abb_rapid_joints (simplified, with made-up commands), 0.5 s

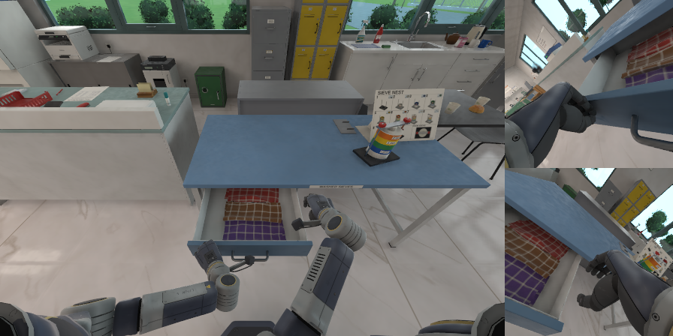R joints -79 34 105 114 -2 -61 -41, 479 -204 893, 24 0 -97, 97 0 24, 50, tips 15 15 124, 21 79 125, 4 79 125, -13 79 122, -28 82 109. L joints 55 28 -131 87 -34 -92 116, 401 160 742, 33 21 -92, -76 -52 -39, 0, tips 14 -39 124, 21 -48 125, 4 -47 124, -13 -51 122, -28 -53 109. Torso joints 614. Base. Head 0 44. Camera 111 2 1479, 72 0 -69, 0 -100 0
T_ROB_R: MoveAbsJ [-79.3,33.5,104.7,114.1,-2.0,-61.3,-40.7], v10, fine, tool0;
T_ROB_R: g_MoveTo 49.5;
T_ROB_R: Set_thumb [14.9,14.6,124.2];
T_ROB_R: Set_index [20.8,78.8,125.2];
T_ROB_R: Set_middle [4.0,79.5,125.3];
T_ROB_R: Set_ring [-12.6,79.4,121.8];
T_ROB_R: Set_little [-27.6,81.6,109.4];
T_ROB_L: MoveAbsJ [54.7,28.4,-131.4,87.3,-34.3,-92.4,116.2], v10, fine, tool0;
T_ROB_L: g_MoveTo 0.0;
T_ROB_L: Set_thumb [14.0,-38.9,124.1];
T_ROB_L: Set_index [20.7,-48.0,124.6];
T_ROB_L: Set_middle [4.4,-47.3,124.0];
T_ROB_L: Set_ring [-12.8,-51.0,121.7];
T_ROB_L: Set_little [-27.6,-52.8,109.2];
Set_torso [613.7];
Set_base [0.0,0.0,0.0];
Set_head [0.0,44.1];

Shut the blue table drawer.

T_ROB_R: MoveAbsJ [-78.7,33.5,104.2,113.8,-2.1,-61.4,-40.7], v10, fine, tool0;
T_ROB_R: g_MoveTo 49.8;
T_ROB_R: Set_thumb [15.0,14.8,124.2];
T_ROB_R: Set_index [20.7,78.3,125.2];
T_ROB_R: Set_middle [4.0,79.6,125.3];
T_ROB_R: Set_ring [-12.6,79.6,121.8];
T_ROB_R: Set_little [-27.6,81.4,109.3];
T_ROB_L: MoveAbsJ [50.1,31.6,-125.2,82.3,-35.7,-82.3,113.9], v100, fine, tool0;
T_ROB_L: Set_thumb [14.2,-42.8,122.2];
T_ROB_L: Set_index [21.7,-49.3,125.3];
T_ROB_L: Set_middle [4.5,-49.0,124.6];
T_ROB_L: Set_ring [-12.8,-51.4,121.7];
T_ROB_L: Set_little [-27.6,-52.7,109.2];
Set_base [0.3,-0.1,0.0];
